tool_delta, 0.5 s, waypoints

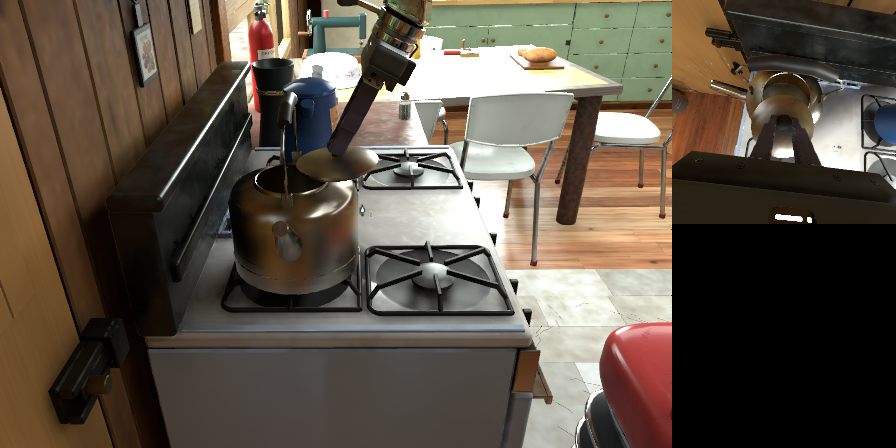R -2 309 810, -46 89 1, 3 0 100, 27. Camera 555, -1 49 87, 100 2 0

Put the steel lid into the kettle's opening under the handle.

R552500542500496500474
